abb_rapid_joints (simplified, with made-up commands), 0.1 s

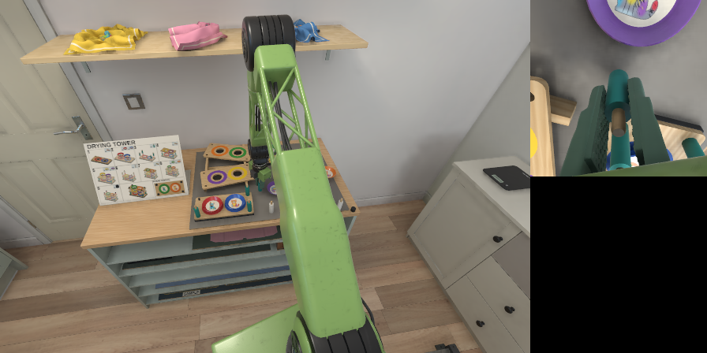R joints 11 55 113 0 12 62, 784 -140 53, 1 0 -100, -96 -29 -1, 19. Torso joints 816. Base. Camera 16 162 921, 66 -28 -69, -39 -92 0
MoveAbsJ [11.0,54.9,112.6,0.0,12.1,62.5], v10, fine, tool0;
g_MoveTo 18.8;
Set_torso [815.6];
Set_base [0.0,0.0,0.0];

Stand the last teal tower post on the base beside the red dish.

MoveAbsJ [9.9,52.1,112.3,0.1,15.3,57.3], v300, fine, tool0;
g_MoveTo 9.0;
Set_base [0.0,-0.1,0.0];
